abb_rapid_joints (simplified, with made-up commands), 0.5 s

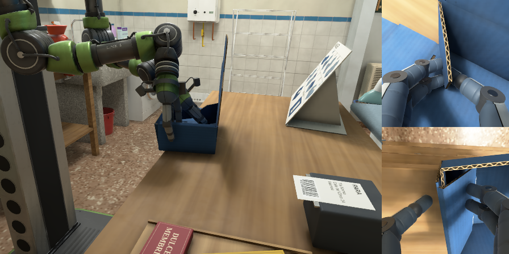R joints -22 6 95 -41 -103 -83, 500 -127 920, 10 2 -99, -14 99 1, 43, tips 0 -26 146, 12 35 148, -12 33 147. L joints -31 -5 91 -22 -34 150, 541 77 884, 56 41 -72, 56 -83 -3, 0, tips 0 6 145, 12 -10 145, -12 -6 145. Torso joints 740. Base. Camera 715 -779 1206, -23 90 -37, 97 25 3
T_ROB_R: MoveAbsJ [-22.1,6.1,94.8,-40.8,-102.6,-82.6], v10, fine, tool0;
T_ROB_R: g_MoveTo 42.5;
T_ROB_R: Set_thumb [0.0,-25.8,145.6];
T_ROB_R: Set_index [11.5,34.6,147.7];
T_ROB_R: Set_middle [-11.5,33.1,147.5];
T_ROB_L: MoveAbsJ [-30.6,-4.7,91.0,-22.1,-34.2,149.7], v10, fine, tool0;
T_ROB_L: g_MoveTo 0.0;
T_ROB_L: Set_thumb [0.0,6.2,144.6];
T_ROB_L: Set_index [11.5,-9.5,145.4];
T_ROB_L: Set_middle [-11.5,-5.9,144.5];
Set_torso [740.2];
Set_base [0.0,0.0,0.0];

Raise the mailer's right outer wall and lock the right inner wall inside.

T_ROB_R: MoveAbsJ [-22.8,6.4,94.1,-41.3,-103.1,-81.4], v10, fine, tool0;
T_ROB_R: g_MoveTo 26.6;
T_ROB_R: Set_thumb [0.0,-26.7,145.8];
T_ROB_R: Set_index [11.5,15.1,144.1];
T_ROB_R: Set_middle [-11.5,17.1,144.9];
T_ROB_L: MoveAbsJ [-29.8,-4.4,88.9,-20.5,-33.3,148.7], v30, fine, tool0;
T_ROB_L: Set_thumb [0.0,-17.2,131.1];
T_ROB_L: Set_index [11.5,10.2,137.2];
T_ROB_L: Set_middle [-11.5,11.2,136.9];
Set_torso [738.8];
Set_base [0.1,-0.2,0.0];
